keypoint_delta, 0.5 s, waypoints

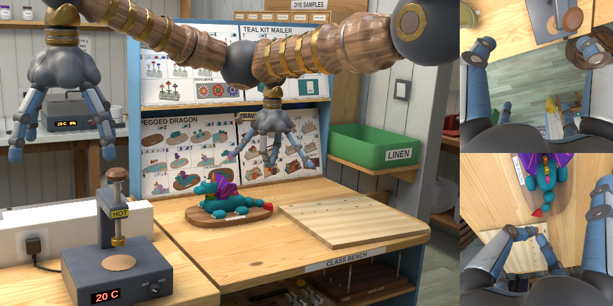R 148 438 1550, 2 100 1, 51 -2 86, 3, tips 0 -12 178, 136 0 166, 0 11 179, -140 0 163. L -300 233 910, 0 100 0, 54 0 84, 195, tips 0 110 179, 110 0 179, 0 -110 179, -110 0 179. Base. Camera 1490, 1 26 97, 100 -4 0

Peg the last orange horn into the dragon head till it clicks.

R357499476507500504501500498t500501500i505500496m500497498r499500499 L500500500 B500500500
